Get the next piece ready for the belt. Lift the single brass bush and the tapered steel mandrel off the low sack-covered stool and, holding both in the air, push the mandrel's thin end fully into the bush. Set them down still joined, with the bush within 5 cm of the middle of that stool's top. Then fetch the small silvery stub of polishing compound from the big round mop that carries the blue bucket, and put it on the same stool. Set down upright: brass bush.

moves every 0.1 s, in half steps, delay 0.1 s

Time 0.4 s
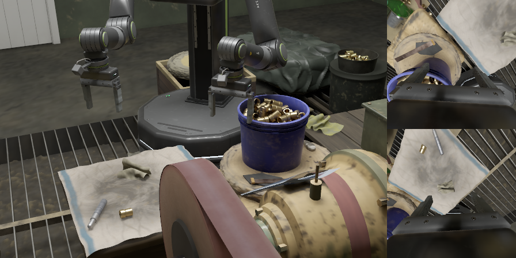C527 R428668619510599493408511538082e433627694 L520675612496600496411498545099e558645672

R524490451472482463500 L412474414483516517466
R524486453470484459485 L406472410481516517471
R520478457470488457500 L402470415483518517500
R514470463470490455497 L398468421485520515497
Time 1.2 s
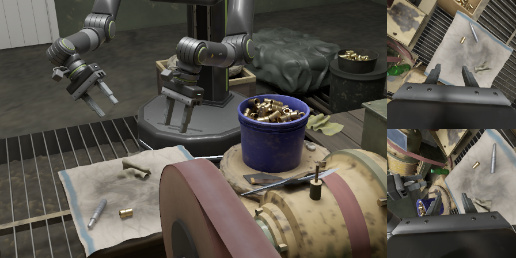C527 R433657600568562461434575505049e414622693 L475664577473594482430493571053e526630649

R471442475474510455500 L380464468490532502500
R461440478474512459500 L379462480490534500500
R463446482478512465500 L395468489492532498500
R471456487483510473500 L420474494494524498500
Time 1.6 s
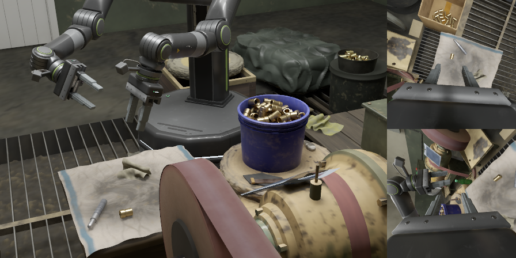C527 R425646595579530447461592494049e406618693 L450657571468593484450498587053e508613641

R484472495489506484500 L454484498496514498500
R496486500496502494500 L484490501
hold
L504496504
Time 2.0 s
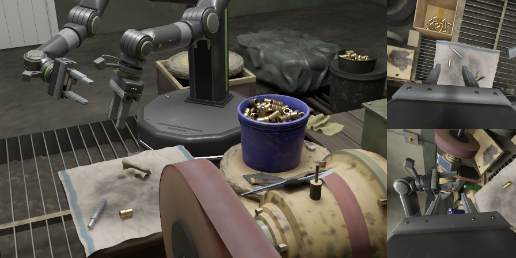C527 R423643593579522443467594490049e405617693 L443655570468594484455500590053e503607640

hold
L502496504
R502498504 L502498504
R502504504e500498492 L502506504e496500496
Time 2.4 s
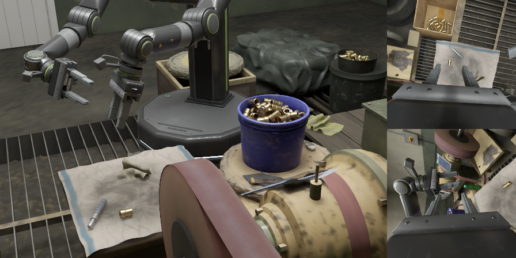C527 R423643593579522443467594490049e405616692 L443656571468593484455500589053e503607640

R502512506e500514494 L502516504e496512496
R504524506e500522494 L502526502e496520496
R502532504e500526492 L502532502e496526496
R502540504e500530492 L504540504e498534496
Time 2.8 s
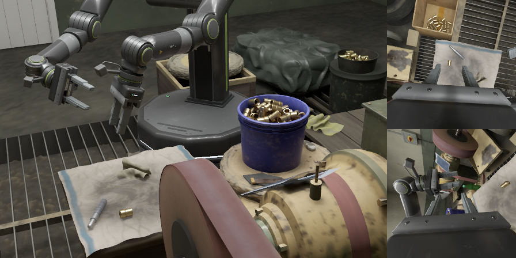C527 R423650593579522443467594490049e405623693 L443662571468593484455500589053e503614640

R502546504e500528490 L504546504e496536498
R504546504e499526488 L502548504e496534498
R504542504e500528490 L502544504e496532496
R502536506e500532492 L502538504e496532496
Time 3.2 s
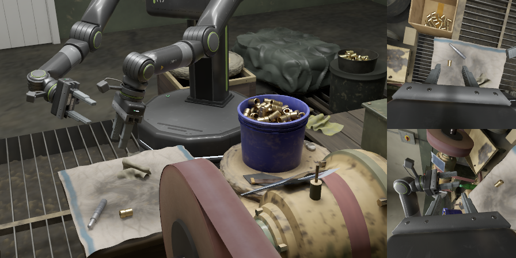C527 R423661593579522443467594490049e405632692 L443674571468594484455500589053e503624640

R502534506e500532494 L502536502e496532496
R502536504e500532492 L502538502e496532496
R504538504e500532492 L502538504e496534496
R504538504e500532492 L502538504e498534498
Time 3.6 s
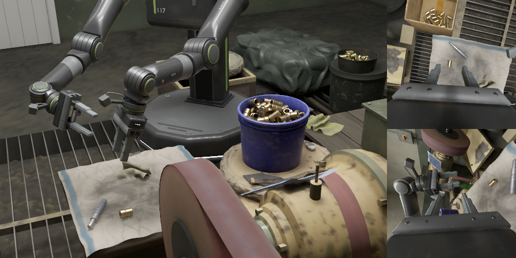C527 R423670593579522443467594490049e405641692 L443683571468594484455500589053e503633640

R502538506e500532494 L502538504e498534498
R502534506e500532494 L502536502e498532496
R502534504e500532494 L502536502e498532496
R502534504e500534494 L502536502e498534496
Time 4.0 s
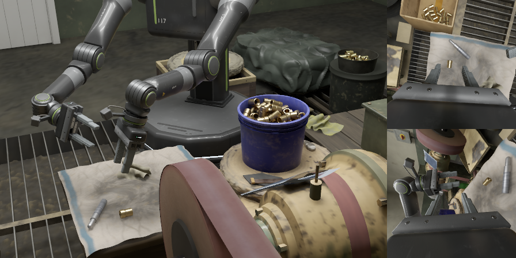C527 R423680593579522443467594490049e405651692 L443692571468593484455500589053e503642640

R502538504e500534494 L502540504e498536498
R502538504e500534494 L502538504e498536498
R504536504e500534494 L502538504e498536498
R504536504e500534494 L502536502e498534498
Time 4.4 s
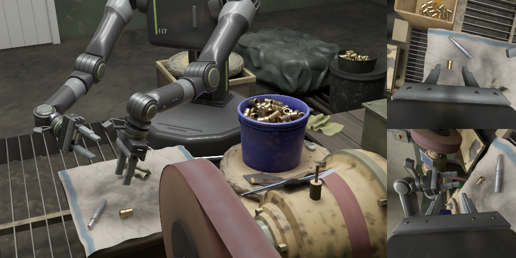C527 R423689593579522443467594490049e405661692 L443702571468593484455500589053e503652640

R502538506e500534494 L502540502e498534498
R502536504e500534494 L502538502e498534498
R502534504e500536496 L502536504e498536498
R502530504e500538498 L502530504e498536498
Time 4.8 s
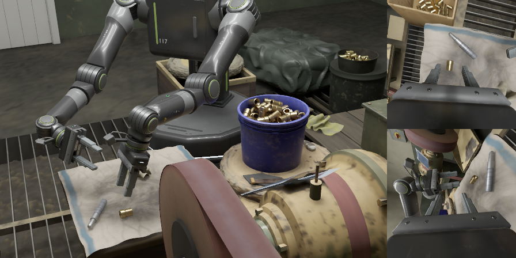C527 R423699593579522443467594490049e405670692 L443711571468593484455500589053e503662640

R502522504e500534498 L502522502e498530496
R502512504e500520496 L502514502e498516496
hold
hold
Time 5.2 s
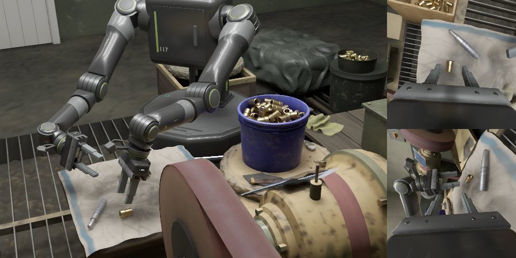C527 R423703593579522443467594490049e404677692 L443715571468593484455500589053e503667640

L506518502498502502497
R502498504 L510542502498504502500
L510554500498504502500
L508552500
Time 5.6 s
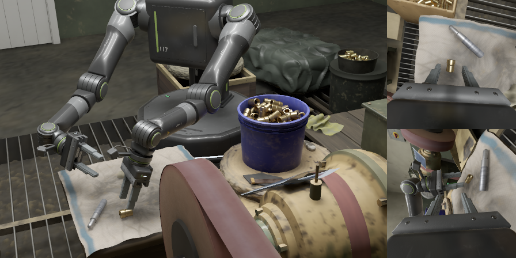C527 R423703593579522443467594490049e404676692 L445723570467593484457500590053e503668640

L506542502498502502500
L502526504
L502510504
L502502506500500500497
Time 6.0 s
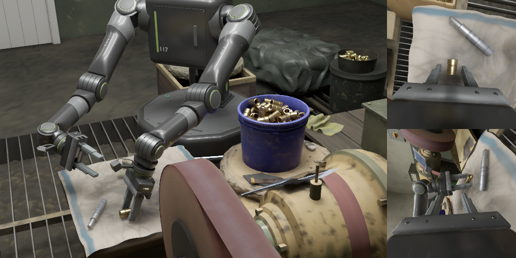C527 R423703593579522443467594490049e404676692 L445730570466592484458501591050e503667640

L504502506500500500508
L504502504500500500490
L504502504500500500490
L504502504500498500490
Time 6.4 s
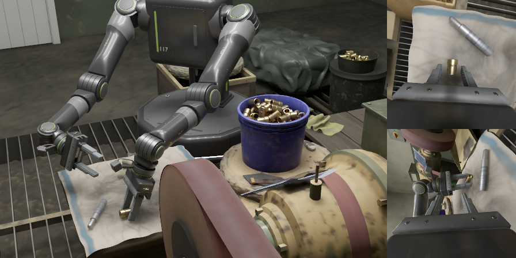C527 R423703593579522443467594490049e404676692 L445730570465592484458500591048e503667640

hold
hold
L504502506500500498490
L504502506500500498490
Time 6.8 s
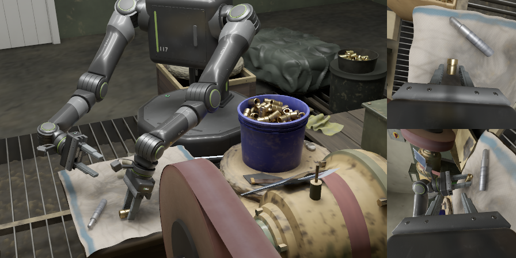C527 R423703594579522443467594490049e404676692 L445730570466592484458500591037e503667640

L504502506500500500490
hold
hold
L504502504500500500490
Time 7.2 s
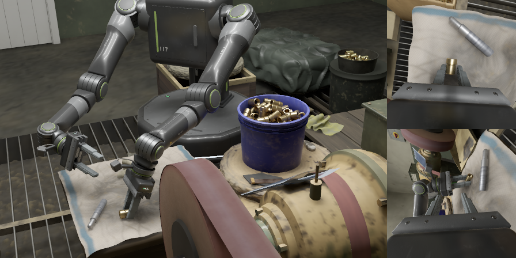C527 R423703593579522443467594490049e404676692 L445730570465592484458500591028e503668640

L504502504500500500490
L504500504500500498490
L504490504500500498490
L504476506500500500490
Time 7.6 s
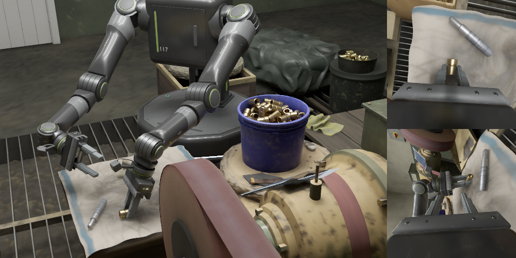C527 R423703593579522443467594490049e404676692 L445730570466593484458500591024e503667640

L502452504
L502440504
L502452504
L504474502
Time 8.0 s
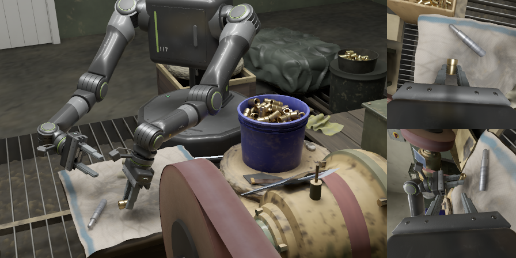C527 R423703593580522444467594490049e405676692 L445720570466593484458501591024e505670641

L502488502
hold
hold
hold
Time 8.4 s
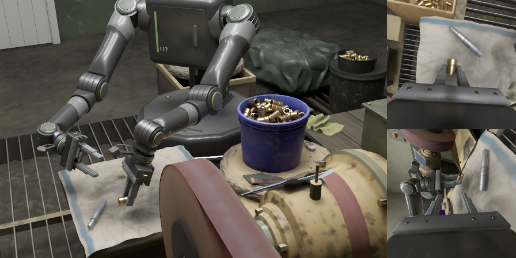C527 R423703593579522443467594490049e404676692 L445719570466593484458500591024e505669640

hold
hold
L504494504
L504492504
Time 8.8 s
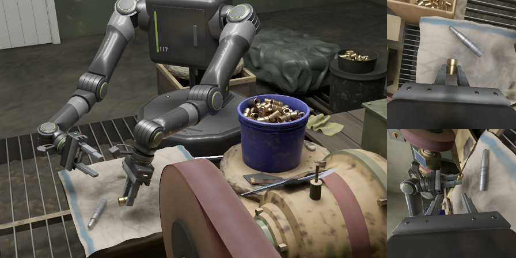C527 R423703593579522443467594490049e404676692 L445719570466593484458500591024e505670641

hold
hold
L481484527496506510500
L461472556493512520500
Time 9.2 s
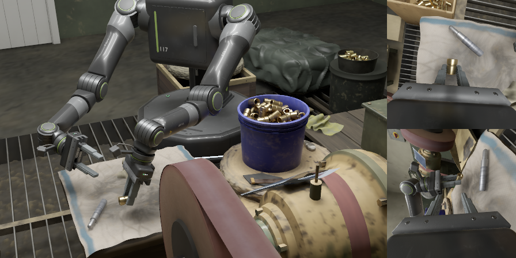C527 R423703593579522443467594490049e404676692 L444718573463591484460500592024e506673642

L456464580489514529500
L456456592488516533500
L462456586489514531500
L467462568493510522500
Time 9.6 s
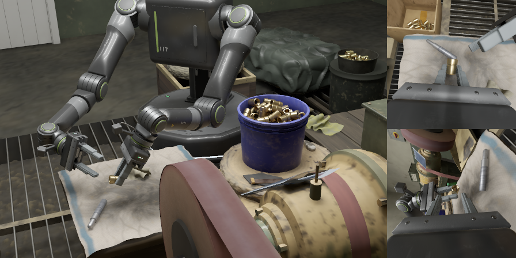C527 R423703593580522444467594490049e404676692 L434709591442579481469501595024e507689657

L464472540497506512500
L459480516
L466486506
L480490503
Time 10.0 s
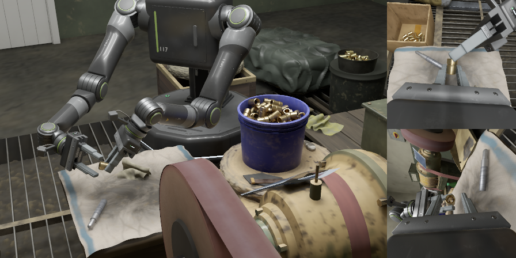C527 R423703593579522443467594490049e404676692 L426705596438576481472501596024e503689660

L490490502
L496492502
hold
hold
hold
